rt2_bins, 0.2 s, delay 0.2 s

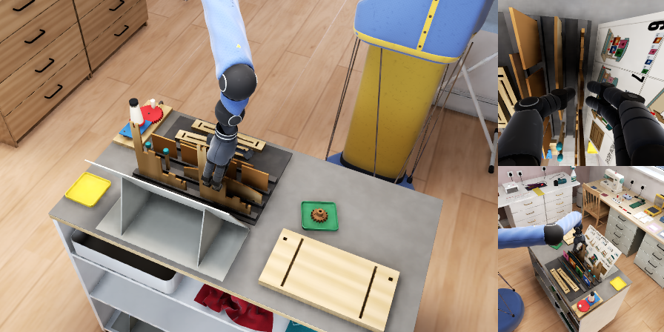R 879 -338 984, 6 -12 -99, 100 4 5, 19, tips 0 -21 176, 15 20 178, -15 20 178. Base. Camera 1704 129 2095, -61 -27 -74, -44 90 3

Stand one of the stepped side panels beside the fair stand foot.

0 129 128 127 128 128 128 224 128 128 128 128 128 128 128 128 128 128 128 128
